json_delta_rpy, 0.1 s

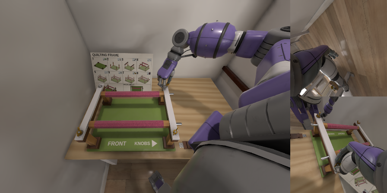R 372 -404 955, 0 -19 -98, 0 98 -19, 18, tips 15 30 125, 23 63 125, 6 63 125, -10 40 66. L -196 246 483, -65 -65 -40, 31 -70 64, 96, tips 15 12 123, 21 -106 124, 4 -106 125, -13 -107 122. Base. Head -40 50. Camera 139 -50 1327, 49 -42 -76, -64 -76 0

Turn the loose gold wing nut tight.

{"right": {"position": {"x": 0.6, "y": 1.5, "z": 0.0}, "rotation": {"roll": 0.0, "pitch": 0.1, "yaw": -12.3}, "grip": 0.18}}
